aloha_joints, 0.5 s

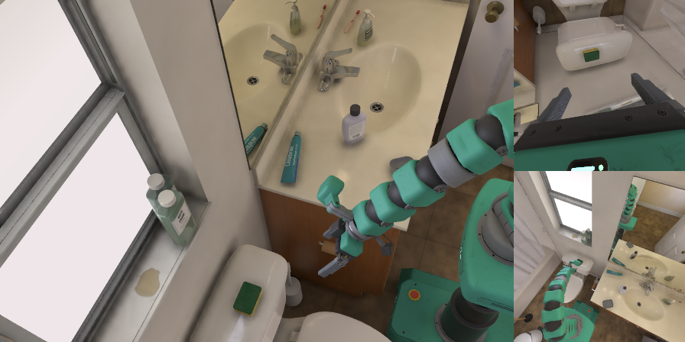R joints -33 2 -1 32 -2 3 27, 471 279 660, 50 30 -81, -21 95 22, 110. Torso joints 387. Camera 311 770 1759, 32 -49 -81, -91 -39 -12
[-0.576, 0.031, -0.014, 0.565, -0.029, 0.056, 0.463, 1.00, 0.387]

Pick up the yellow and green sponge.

[-0.578, 0.136, -0.114, 0.619, 0.057, -0.207, 0.537, 1.00, 0.388]
